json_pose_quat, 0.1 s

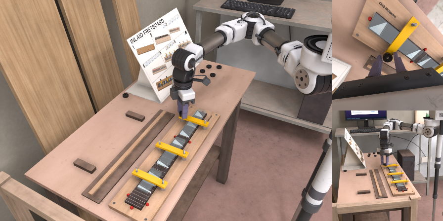R 631 149 61, 0 1 -100, -81 58 0, 32. Base. Camera 175 887 753, 46 -64 -62, -82 -57 -2
{"arm": {"position": [0.631, 0.149, 0.061], "rotation": [0.001, -0.457, 0.889, 0.003], "gripper": 0.032}, "base": [0.000, 0.000, 0.000]}

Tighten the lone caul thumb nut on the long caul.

{"arm": {"rotation": [0.001, -0.456, 0.890, 0.003]}}
